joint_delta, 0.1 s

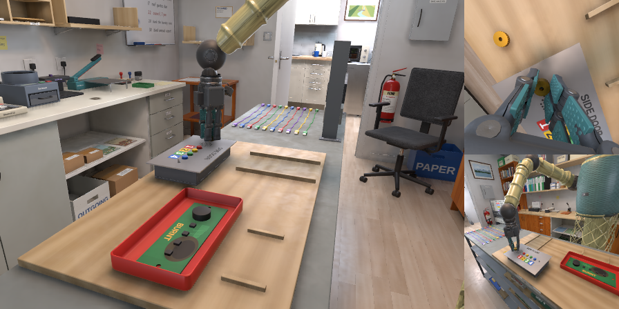R joints 110 5 29 75 137 46 154, 870 -37 88, 0 0 -100, -91 42 0, 21. Torso joints 742. Camera 235 671 367, 57 -74 -34, -78 -62 3

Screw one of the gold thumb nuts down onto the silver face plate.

R500501500500500501499517
